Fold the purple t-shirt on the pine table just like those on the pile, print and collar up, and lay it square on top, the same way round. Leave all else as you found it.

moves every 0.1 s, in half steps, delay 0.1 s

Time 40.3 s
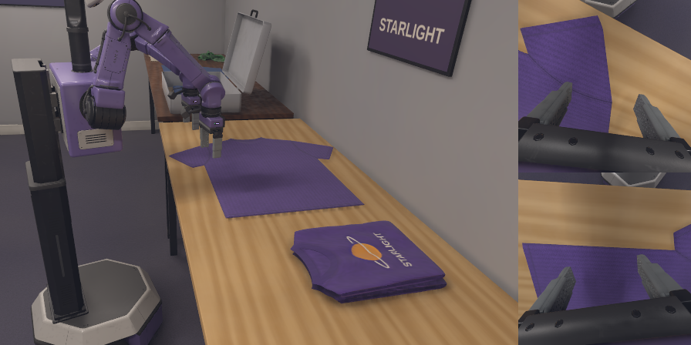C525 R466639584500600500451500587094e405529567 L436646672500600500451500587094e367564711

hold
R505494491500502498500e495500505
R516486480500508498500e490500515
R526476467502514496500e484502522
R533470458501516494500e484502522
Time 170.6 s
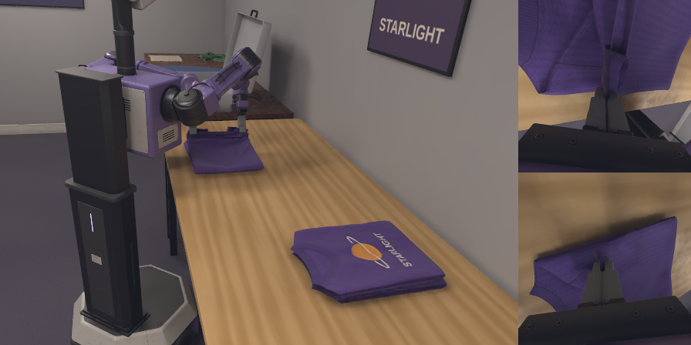C525 R491655684512590458525456414004e492570631 L439655669512590458525456414007e350592704

R493534525492500497500 L491534525492500497500
R495530523492498497500 L493530523492500497500
R496522515 L496520515
hold
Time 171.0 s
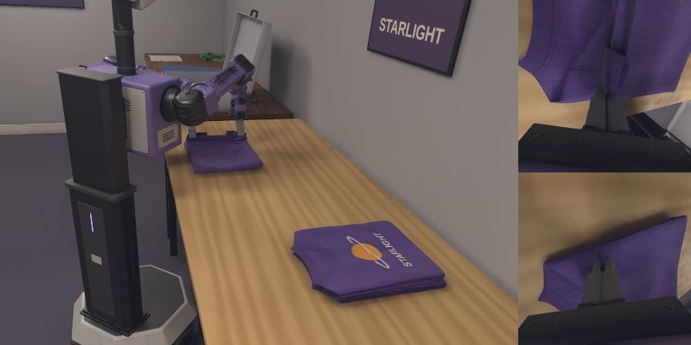C525 R489661688513588453524452416004e486578638 L437661673513588454524452416007e348597705

R500502500 L500502502
L500500498500500500500
hold
hold
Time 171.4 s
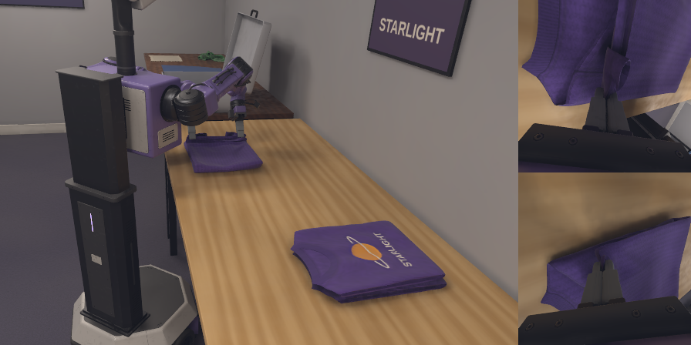C525 R489663689514587452525450417004e485579640 L437663674514587452524451416007e347597705

R499504506498502498500 L498504504496500498500
R497508508 L497508508
R497512512496500498500 L495512513494500499500
R498512514496500498500 L496512515
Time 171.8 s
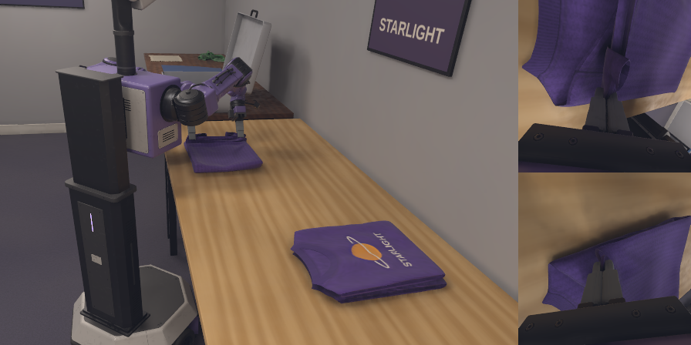C525 R489663690514586451524449417004e484581641 L437663675514586451524449417007e347598705

R497514512496500498500 L495514513496498498500
R495512513 L495512511496500498500
R497508508498500498500 L497508506
L498504504
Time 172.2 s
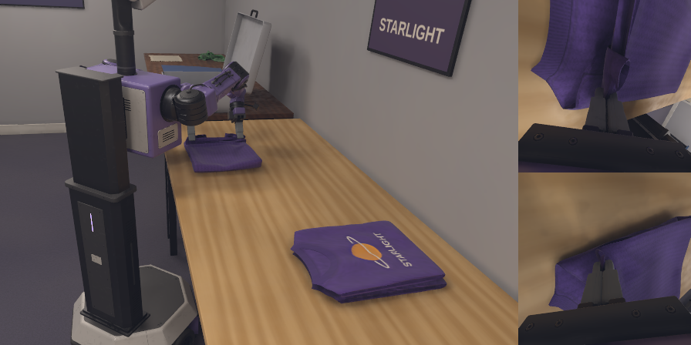C525 R488665692514585449523448418004e481585643 L436665677515585449524447418007e346600705

R500502500
hold
hold
hold
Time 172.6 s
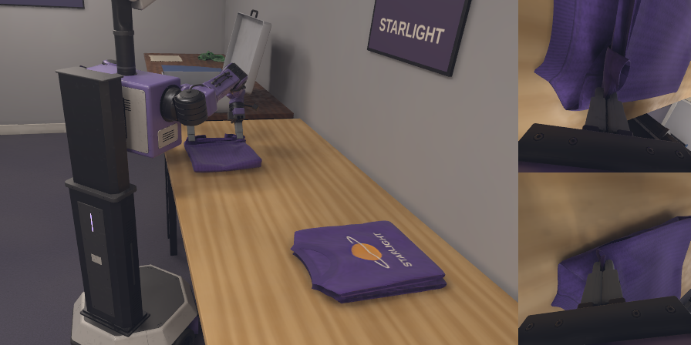C525 R488666693515585449523447419004e480586644 L436666678515584448523446419007e346601705

hold
R500498500500500500522 L500498500500500500519
hold
R500498500500498500500 L500496500502498502500
hold
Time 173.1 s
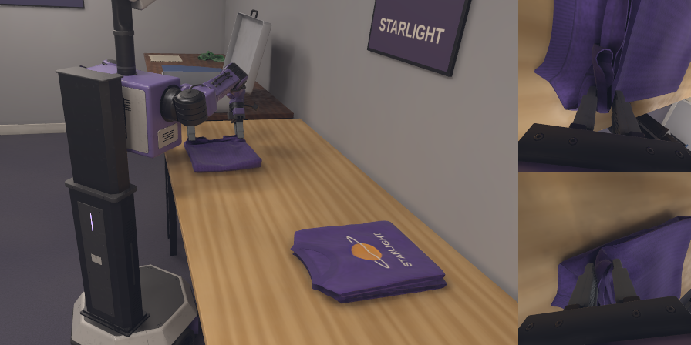C525 R488666693515585449523447418026e480586644 L436666678515584448523446419026e346601705

R500498502502498502500 L500496502504500502500
hold
R500498502504500502500 L498498504
R498500504504500502500 L496498504504500502500
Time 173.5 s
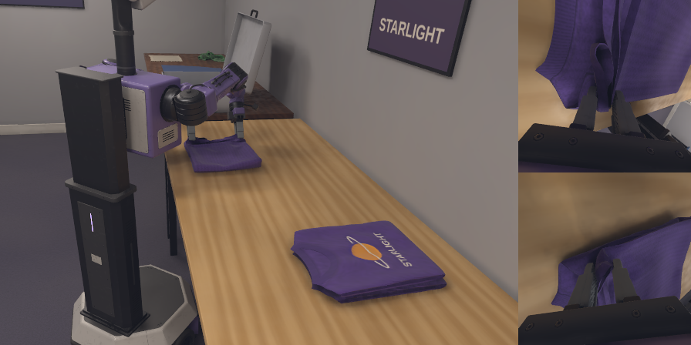C525 R488666693515585450524448418026e481586644 L436666678514586450524448418026e346600705

R497498508506500501500 L497498508506500501500
R496498515508500503500 L495498513508500503500
R494498519510500503500 L494500519510500503500
R494500521512500503500 L493500523513500505500
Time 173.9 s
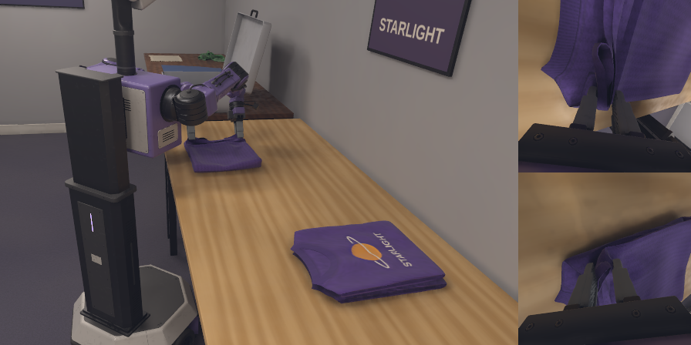C525 R488666694514587453525451417026e481585643 L435665679514587453524451416026e346598705

R493500525515500504500 L493498525515500504500
R493500525517500504500 L493498525517500504500
R491498527519500506500 L493498527519500504500
R493498525519500506500 L493500523519500506500
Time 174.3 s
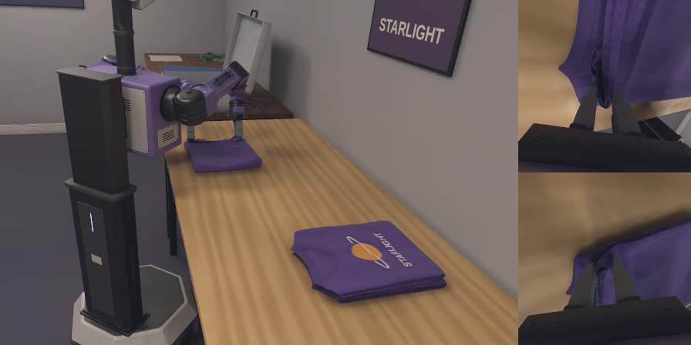C525 R487666698512590459526457413026e482584643 L434665683512590459525457413026e346595705

R494498521519500506500 L493498523519500506500
R496496517519500506500 L494496519519500506500
R496492517519500506500 L496492517519500506500
R494486515521500506500 L495486513521500506500
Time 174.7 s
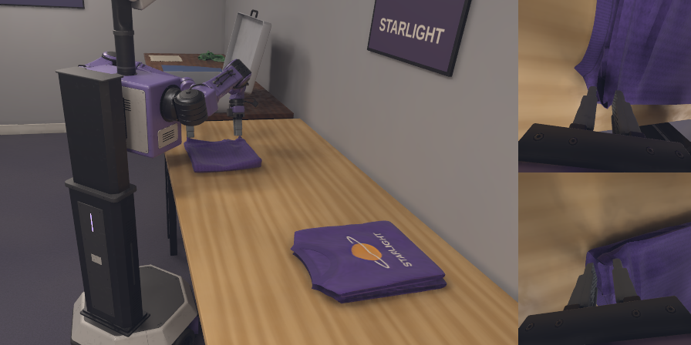C525 R485665703509595471527469409026e484581641 L433665688509595471527470409026e347592704

R493480513523500507500 L495480513523500507500
R495474513525500507500e536468466 L495474513525500507500
R497470510525500509500 L497470512527500509500
R497466510527500509500 L497468508527500509500
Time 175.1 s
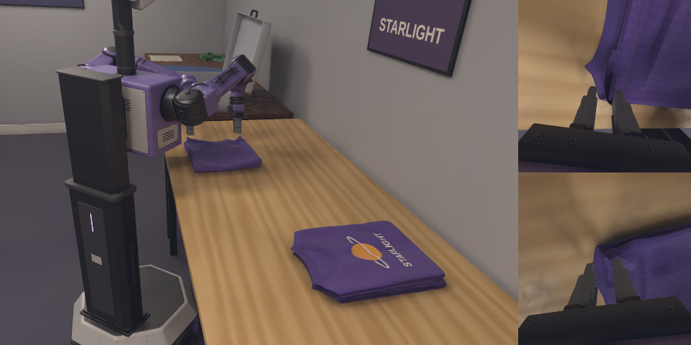C525 R484662705505599484528483405026e489576636 L432662690505599484528483405026e349586704

R497466508527500507500 L499468508525500509500
R497476506519500506500 L499476506519500506500
hold
R500498502
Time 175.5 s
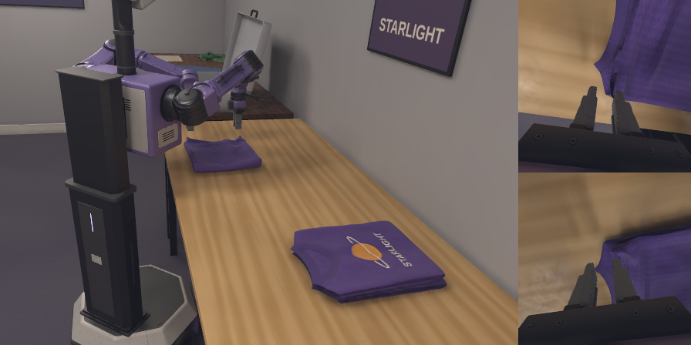C525 R484657707501600498528498404026e495571630 L432657692500600498528498404026e352579701

R500500502
hold
R500502498500500498538 L500502498498500500538
R503514492496502498500 L499512490494500499500
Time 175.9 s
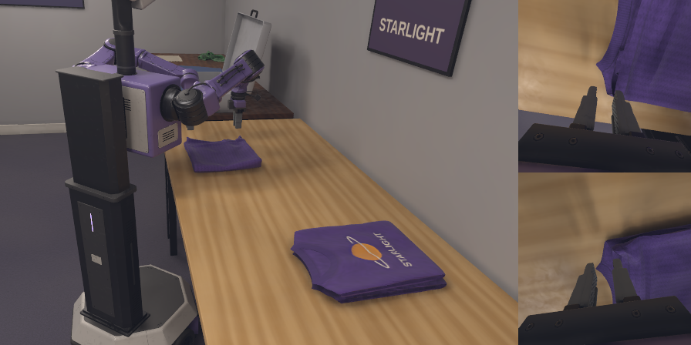C525 R484656707500600500528500404026e495571629 L432656692500600500528501404026e352578701

R506528485492502497500 L500528482490500497500
R510538483490502497500 L499538478487500495500
R508540485489500495500 L500540480489500495500
R507538487492500497500 L500536484492500497500
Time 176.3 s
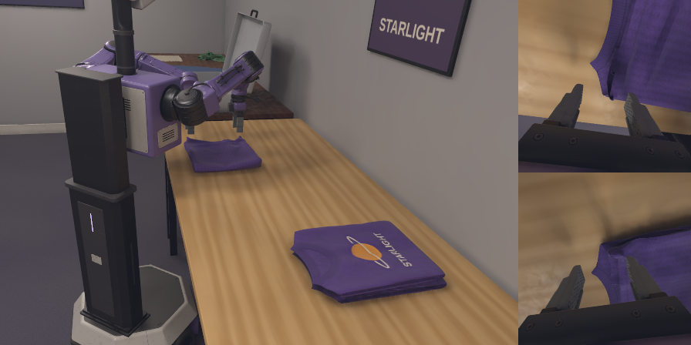C525 R485660705501600496527496404064e495572631 L432660690501600496528495404064e352581702

R505534489494500497500 L501534488494502497500
R503530494496500498500 L499532494
R502530496 L500530498
R500528500 L500528500498500500500
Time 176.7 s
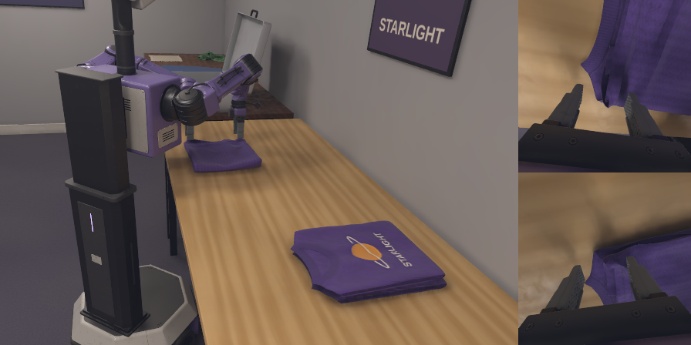C525 R486667703503600492527491404064e494575633 L432666687503600491527491404064e351586703

R500524500 L500524498
R500516500 L500516498
hold
hold
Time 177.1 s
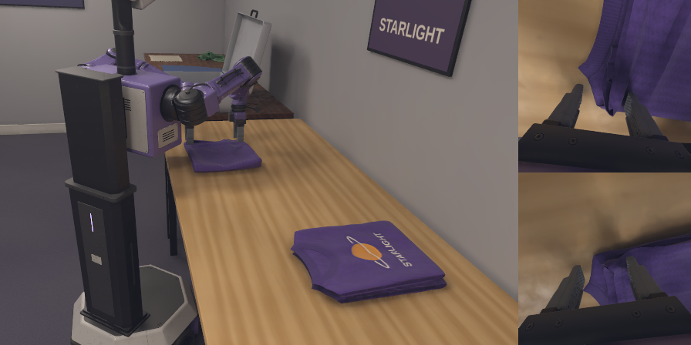C525 R486671703503600491527491404064e493578634 L432671687502599490527490404064e352588703

R500500500498500500500
hold
hold
hold
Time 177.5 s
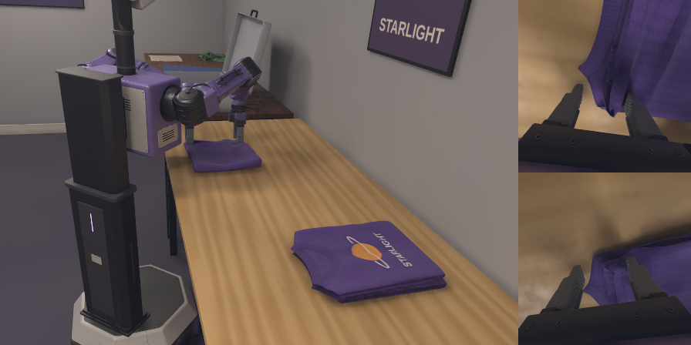C525 R486671703503599490527490404064e493578634 L432671687503599490527490404064e352588703

L500500500
R500502500 L500502500
R500504500 L500504500
R500506500 L500506500
hold
R500504498
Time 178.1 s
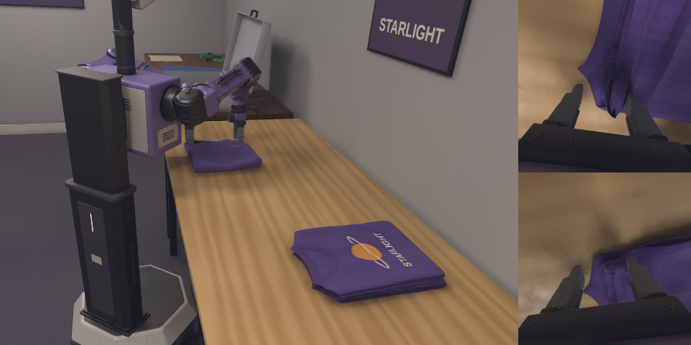C525 R486672703503599490527490404064e493578634 L432672687503599490527490404064e352589703

R500504498 L500502500
L500504500
R500504500
L500504500
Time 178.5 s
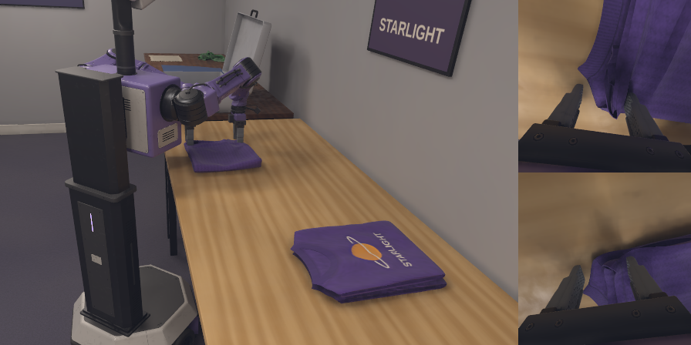C525 R486672703503599490527490404064e493579634 L432672687503599490527490404064e352589703

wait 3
R500504500 L500502500
L500504500
R500506500
L500504500
L500504500
L502506500
R500506500
hold
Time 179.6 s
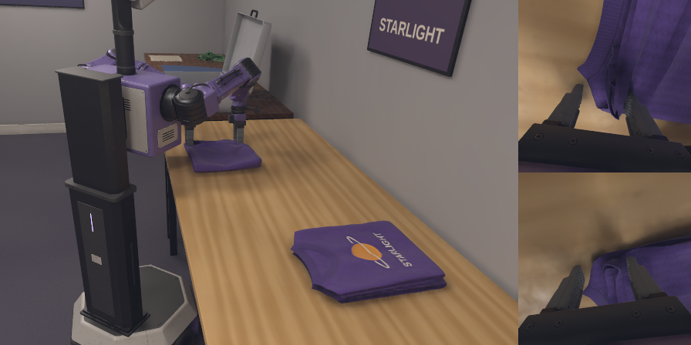C525 R486673703503599490527490404064e493579635 L432673687503599490527490404064e352589704

L500504500
R500506500
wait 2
R500506498500500500497 L500504500500500500497
R500506498500498500496 L502504498
R502506496 L502506496500498500497
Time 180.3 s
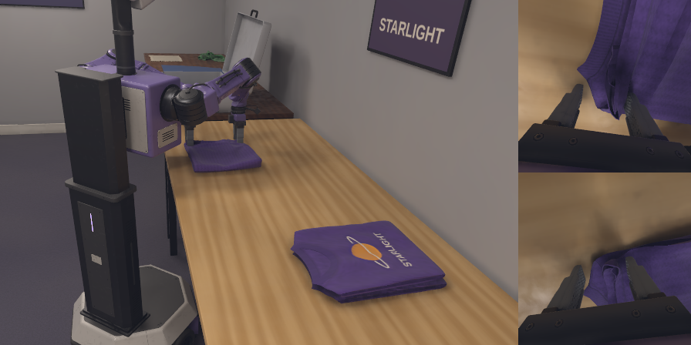C525 R486673703503599490527489404062e493579635 L432673687503599490527489404061e352589704

R502506496500498502497 L502506496
R502506496498500502500 L502504496498500500497
R502506496498500500497 L502504496
R502506496 L502506496498500500497
